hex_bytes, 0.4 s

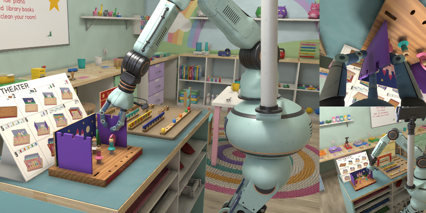R -172 373 1155, -37 92 9, -37 -6 -93, 22, tips 0 -24 146, 15 8 146, -15 9 146. Base. Camera 476, 1 25 97, 100 -2 0

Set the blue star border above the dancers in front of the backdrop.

7A3810720800800800D2E80083580B80A80C805800800800800800800
